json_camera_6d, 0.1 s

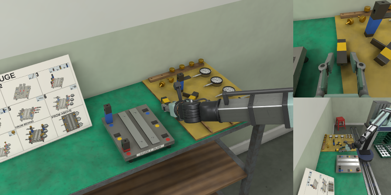R 97 34 1444, -30 -8 95, 93 -23 27, 40. Base. Camera 926, -3 -80 -60
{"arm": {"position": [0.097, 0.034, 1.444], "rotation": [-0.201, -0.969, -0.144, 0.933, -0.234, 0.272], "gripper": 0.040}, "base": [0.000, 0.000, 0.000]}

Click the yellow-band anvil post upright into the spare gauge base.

{"arm": {"position": [0.098, 0.035, 1.443], "rotation": [-0.201, -0.969, -0.142, 0.934, -0.233, 0.272], "gripper": 0.003}, "base": [0.000, 0.000, 0.000]}
